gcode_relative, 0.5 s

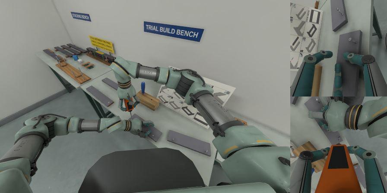R 472 63 182, 1 -1 -100, 21 98 -1, 36, tips 0 -29 145, 28 14 145, -14 11 145. L 400 -55 35, 17 -80 -57, -91 10 -41, 31, tips 0 21 144, 23 -13 146, -19 -13 145. Base. Camera 107 -4 618, 70 -5 -71, -7 -100 0

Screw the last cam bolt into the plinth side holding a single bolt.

T1 G91 G1 X-0.8 Y0.3 Z-3.6 A0.0 B0.0 C0.0 S21.2
T1 M100 (index) -0.1 1.1 -1.0
T2 G91 G1 X0.0 Y0.0 Z0.0 A0.0 B0.0 C0.0 S36.6
